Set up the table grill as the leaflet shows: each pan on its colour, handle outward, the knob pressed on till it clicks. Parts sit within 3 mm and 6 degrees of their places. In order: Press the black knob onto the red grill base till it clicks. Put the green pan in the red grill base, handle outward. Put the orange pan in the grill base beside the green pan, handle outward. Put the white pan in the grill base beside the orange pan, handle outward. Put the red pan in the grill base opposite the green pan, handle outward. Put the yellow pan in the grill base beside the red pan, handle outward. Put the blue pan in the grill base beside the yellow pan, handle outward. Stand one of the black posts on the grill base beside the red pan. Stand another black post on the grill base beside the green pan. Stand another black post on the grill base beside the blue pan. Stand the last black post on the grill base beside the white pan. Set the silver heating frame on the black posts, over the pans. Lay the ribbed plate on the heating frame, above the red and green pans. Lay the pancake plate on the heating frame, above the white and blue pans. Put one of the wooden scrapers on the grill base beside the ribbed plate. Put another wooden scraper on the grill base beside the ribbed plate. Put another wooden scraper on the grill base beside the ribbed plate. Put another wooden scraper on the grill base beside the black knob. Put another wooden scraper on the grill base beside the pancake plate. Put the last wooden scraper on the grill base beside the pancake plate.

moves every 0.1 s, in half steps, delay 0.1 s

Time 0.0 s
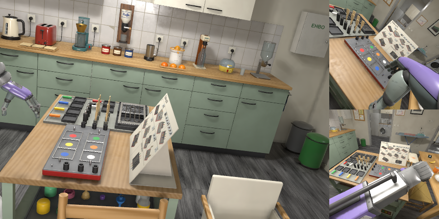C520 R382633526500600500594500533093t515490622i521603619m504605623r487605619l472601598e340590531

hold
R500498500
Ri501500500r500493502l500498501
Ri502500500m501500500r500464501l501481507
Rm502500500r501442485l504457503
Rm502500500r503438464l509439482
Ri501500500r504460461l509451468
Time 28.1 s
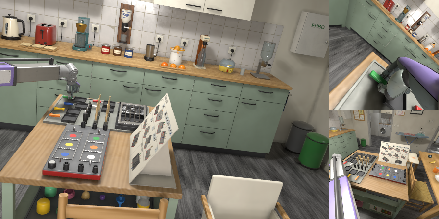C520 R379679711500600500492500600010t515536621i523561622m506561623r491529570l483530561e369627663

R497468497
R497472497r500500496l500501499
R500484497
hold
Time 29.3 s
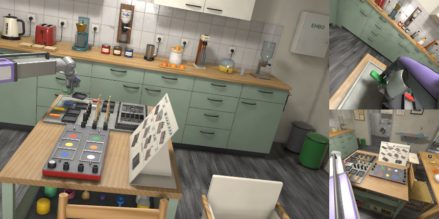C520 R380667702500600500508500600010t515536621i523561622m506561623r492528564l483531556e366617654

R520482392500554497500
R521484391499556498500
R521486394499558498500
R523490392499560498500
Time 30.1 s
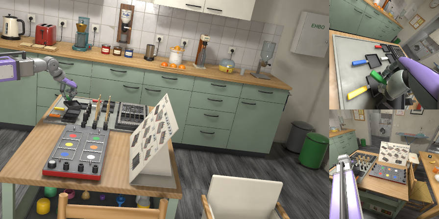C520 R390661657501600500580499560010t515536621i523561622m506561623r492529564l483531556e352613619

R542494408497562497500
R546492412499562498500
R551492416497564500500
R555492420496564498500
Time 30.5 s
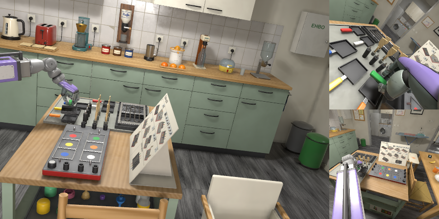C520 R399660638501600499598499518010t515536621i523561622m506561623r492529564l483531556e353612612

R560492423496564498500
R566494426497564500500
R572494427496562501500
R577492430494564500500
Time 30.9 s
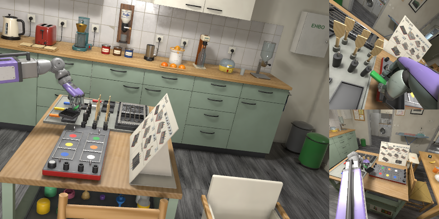C520 R412659621500600498596499472010t515536621i523561622m506561623r492529564l483531556e364611611

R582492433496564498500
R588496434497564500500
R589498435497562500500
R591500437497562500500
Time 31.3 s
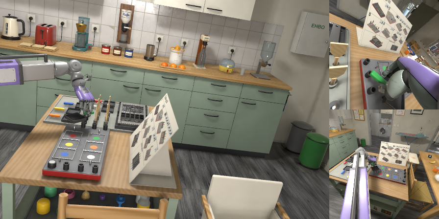C520 R429658607499600497573499432010t515536621i523561622m506561623r492529564l483531556e385610611

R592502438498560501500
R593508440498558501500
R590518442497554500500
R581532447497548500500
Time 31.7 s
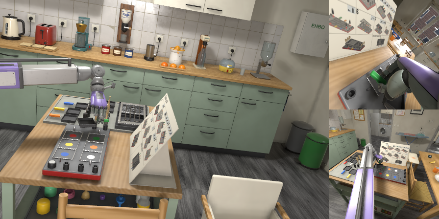C520 R448659594497600498536499407010t515536621i523561622m506561623r492529564l483531556e414611609

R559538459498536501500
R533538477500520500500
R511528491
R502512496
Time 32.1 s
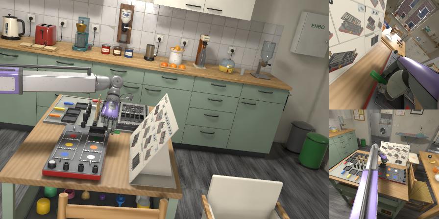C520 R462667586495600498510498401010t515536621i523561622m506561623r492529564l483531556e434618605

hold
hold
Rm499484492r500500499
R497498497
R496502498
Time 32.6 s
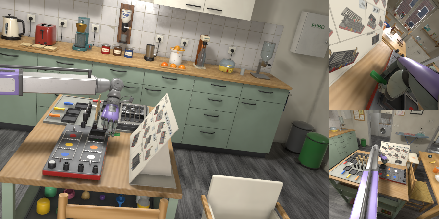C520 R462669586496600498510498401010t515536621i523561622m506561623r492529564l483531556e434620605

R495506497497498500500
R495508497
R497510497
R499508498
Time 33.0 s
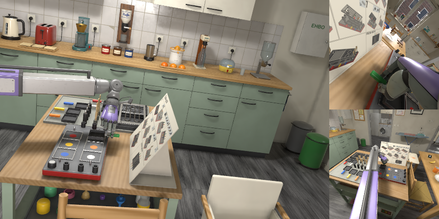C520 R461671586496600496511497401010t515536621i523561622m506561623r492529564l483531556e433621605

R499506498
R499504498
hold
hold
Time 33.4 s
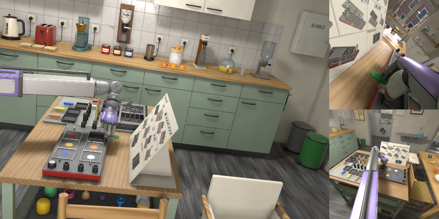C520 R461673586496600496511497401010t515536621i523561622m506561623r492529564l483531556e433623605

hold
R499498498t501512495i499494498m500492496r500500499
Rt499500500i500499500m500501500r500500501l501500500
Rt500499500i500501500r499500500l500500499
Rr500500499l499500500
Rt500500499i500501500m500501500r500500499l500500501
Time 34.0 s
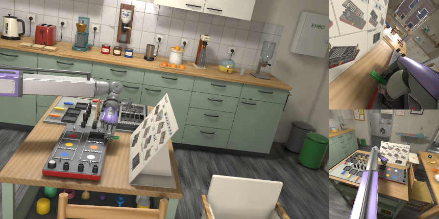C520 R461673586496600496511497401014t515534622i524562623m506562623r492529565l483531556e433623605

Rt500499500i500501500l500500501
Rt500495500i500505500m500505500r500500501
Rt500492500i500507500m500506499r500501507l500500506
Rt500493500r499501506l500500509
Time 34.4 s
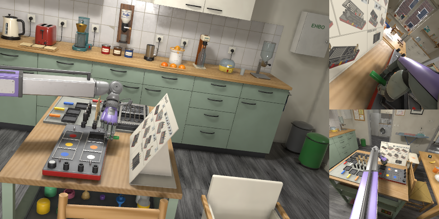C520 R461673586496600496511497401020t515531621i524566623m506565623r492529565l482531557e433623605

Rm500503500l500501510
Rr499500505l500501505
Ri500499500r500500505l500501504
Rt500500501i500499500r500501504
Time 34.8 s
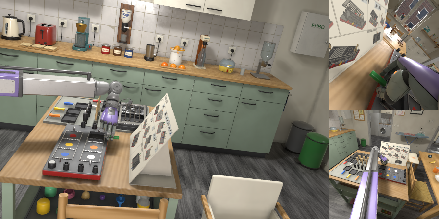C520 R461673586496600496511497401030t515525621i524570623m506570623r491530573l482532566e433623605

Rr500501503l500501502
R499496498r500501502l500501502
R499494498l500500503
R497484500
R494468500502496499500l500500501
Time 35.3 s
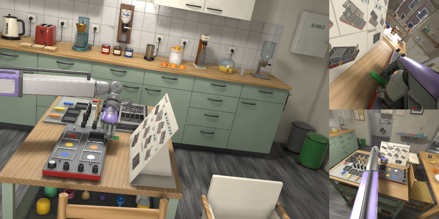C520 R461673586496600496511497401029t515525622i524569623m506570623r492531577l482533569e433623605

R482462507502482499500l500500501
R465472520500462500500
R451482529500446500500
R444490533502440499500
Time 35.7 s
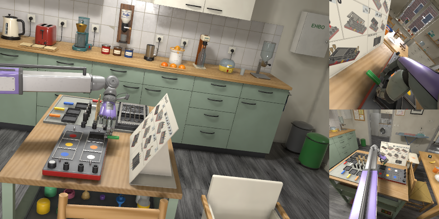C520 R458666588497600496525497403029t515525622i524569623m506570623r492531578l482532570e426617606

R444494533502438499500
R442496534502436499500
R442496534502436499500
R441498536503436500500
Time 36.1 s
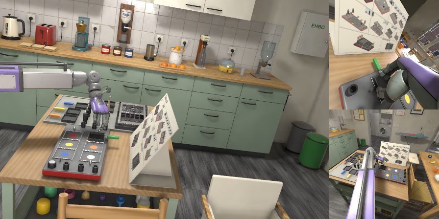C520 R446665595499600495565497424029t515525622i524569623m506570623r492531578l482532570e403616605

R444498533503438500500
R443498532503436500500
R442498534503436500500
R442498534503436500500
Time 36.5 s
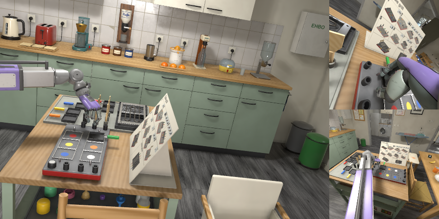C520 R434665603501600496593497462029t515525622i524569623m506570623r492531578l482532570e385616600

R444498533503436503500
R444498533503436503500
R445498535504436502500
R444498533504436502500
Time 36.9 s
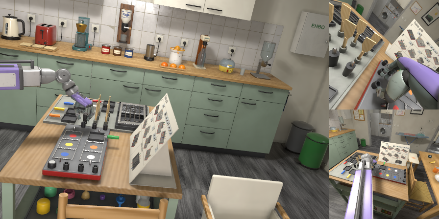C520 R422665611502600497600498509029t515525622i524569623m506570623r492531578l482532570e372616594

R444498533503436503500
R445498535503436503500
R445498535503436503500
R445498535503438503500
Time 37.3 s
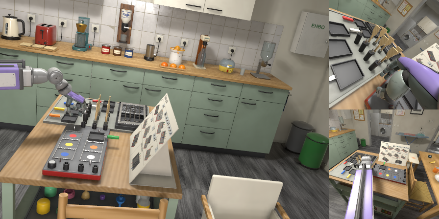C520 R410665619503600498584499554029t515525622i524569623m506570623r492531578l482532570e365616589

R444498536503436503500
R445500535501436504500
R445502535501436504500
R445504535501436504500
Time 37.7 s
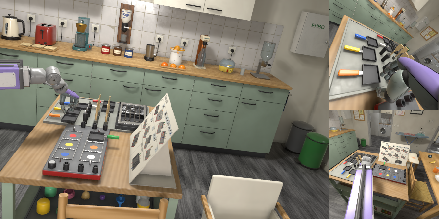C520 R398665626503600499551499586029t515525622i524569623m506570623r492531578l482532570e364616589

R445508535501436504500
R448516532501438504500
R459524526501450504500
R475532514501470504500
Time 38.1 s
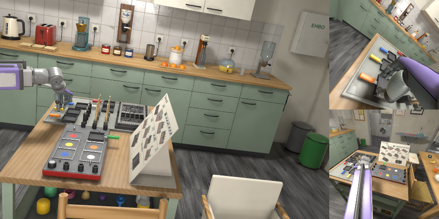C520 R387667634502600500507500600029t515525622i524569623m506570623r492531578l482532570e366618593

R488528505
R496514501500496503500
hold
hold
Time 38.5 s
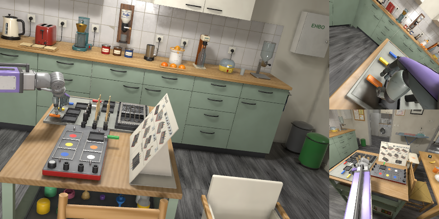C520 R383673636501600500493500600029t515525622i524569623m506570623r492531578l482532570e367622596

hold
R502508499
R502520499t500502500m500498500
R500524497i500501500m500499499
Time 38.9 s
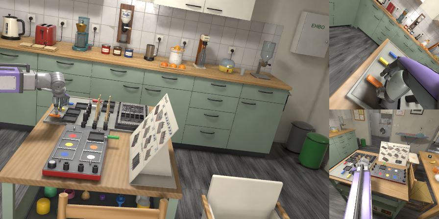C520 R383673636500600500493500600029t515525622i524569623m506570623r492531578l482532570e367623596

R500522497t501507498i500498500m500497499r500500499l501500499
R500516497t500501500i500501500m500499500r499500500l501500500
R500508497i500499500m500501501
Rt500504499i500499500m500499500r500500499
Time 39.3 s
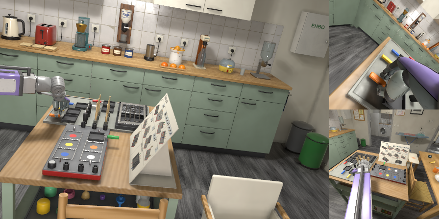C520 R383678636500600500493500600023t515530621i524569623m506567622r491531578l482532570e368627596

R499500498t501511497i499495500m500495499r501499496l501499497
Rt500501500i500499500m500497500r501500500l500500501
Rt500500501i500497500m500496500r500500501
Rt499495502i501496500m500502501
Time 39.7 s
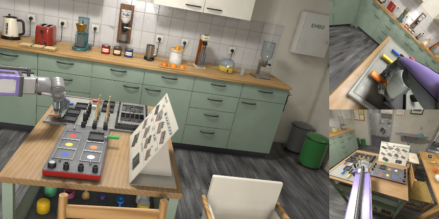C520 R383679636500600500493500600015t516535620i523566623m506565622r492531576l482531568e368627596

Rt500497501i500496500
Ri500496499m500502500
Ri500496499
hold
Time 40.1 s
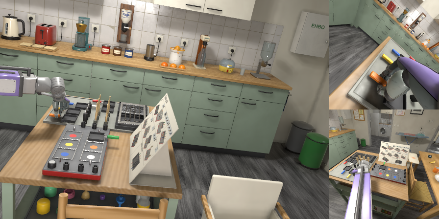C520 R383679636500600500493500600019t515530622i524562623m506566623r492531578l481532571e368627596

Ri500499500
hold
hold
Ri500499500
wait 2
Ri500498500
